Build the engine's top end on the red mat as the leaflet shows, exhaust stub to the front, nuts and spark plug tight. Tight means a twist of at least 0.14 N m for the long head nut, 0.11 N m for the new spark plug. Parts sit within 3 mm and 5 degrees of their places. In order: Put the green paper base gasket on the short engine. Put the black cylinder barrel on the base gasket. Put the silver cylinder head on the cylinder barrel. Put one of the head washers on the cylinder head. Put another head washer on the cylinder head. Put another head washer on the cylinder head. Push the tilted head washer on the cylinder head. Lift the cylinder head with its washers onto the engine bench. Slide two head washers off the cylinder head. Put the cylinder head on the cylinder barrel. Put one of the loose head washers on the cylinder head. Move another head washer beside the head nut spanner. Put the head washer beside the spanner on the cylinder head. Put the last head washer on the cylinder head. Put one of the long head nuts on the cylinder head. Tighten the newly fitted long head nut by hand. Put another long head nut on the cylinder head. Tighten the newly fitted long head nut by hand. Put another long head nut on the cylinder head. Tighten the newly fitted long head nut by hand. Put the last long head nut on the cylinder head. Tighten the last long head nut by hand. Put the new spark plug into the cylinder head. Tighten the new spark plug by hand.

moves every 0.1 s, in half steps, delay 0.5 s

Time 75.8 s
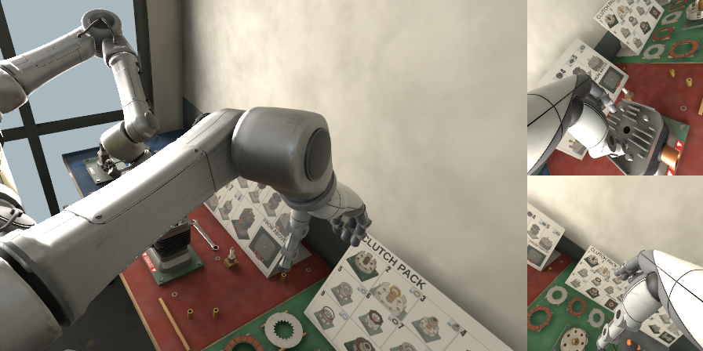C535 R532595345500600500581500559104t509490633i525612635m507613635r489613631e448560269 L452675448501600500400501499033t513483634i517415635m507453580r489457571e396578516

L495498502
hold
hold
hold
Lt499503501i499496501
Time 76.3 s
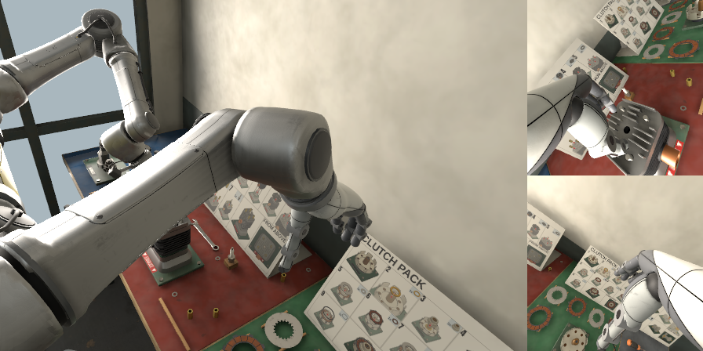C535 R532595345500600500581500559104t509490633i525612635m507613635r489613631e448560269 L452675449500600500400500499033t513483634i517415635m507453580r489457571e396578516

Lt498511501i499487501
Lt497520500i500480500
Lt496522498i500479498
Lt498516498
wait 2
Lt500501500
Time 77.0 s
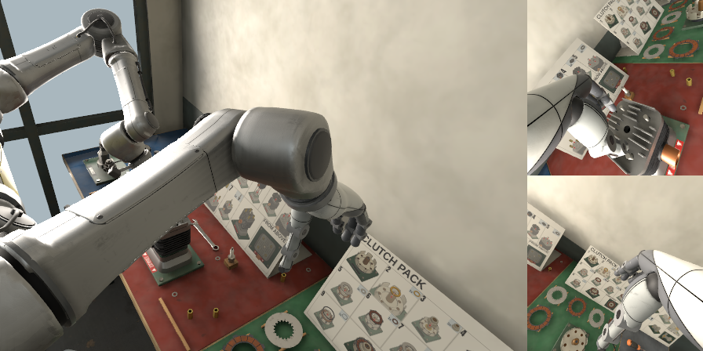C535 R532595345500600500581500559104t509490633i525612635m507613635r489613631e448560269 L452675449500600500400500499044t512490635i516406637m507453580r489457571e396577516

L495498502498496499500t501496501i501502501
L487496507498484499500t501492501i500505501
L479492514500470500500t502489501i500508501e504500497
L468490522500452500500t502489500i500509500e511502492
L458486528503436499500t502490500i500510500
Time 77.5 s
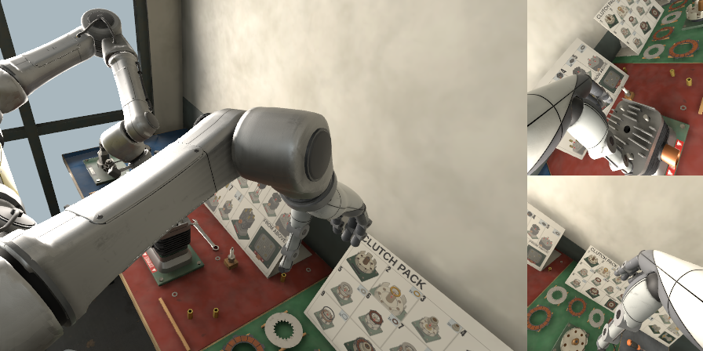C535 R532595345500600500581500559104t509490633i525612635m507613635r489613631e448560269 L452675449500600500400500499073t509510633i516388634m507453580r489457571e396577516

L453486530503428499500t502491496i500510498
L452488531502426501500t502491493i500510495
L451494533502426501500t503490490i500510492
L448502536502426501500t502490491i500510490
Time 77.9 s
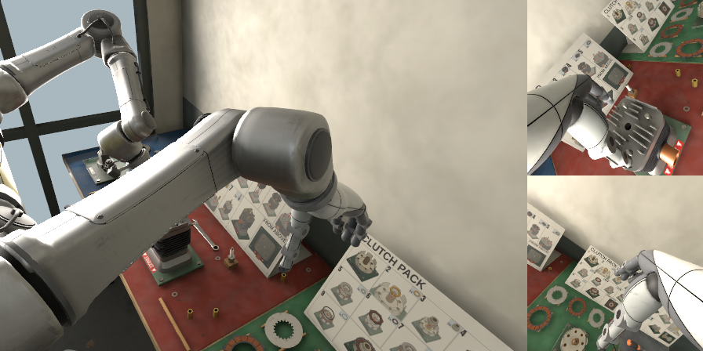C535 R532595345500600500581500559104t509490633i525612635m507613635r489613631e448560269 L450674450501600499401501488062t510502634i516394636m507453580r489457571e396578516

L444520538502428501500t502490495i500510493e522536493
L439536543504428502500t502492498i501510497e519542499
L436548545504426502500i501510499e518536496
L433552546504426502500i501505500e514528494
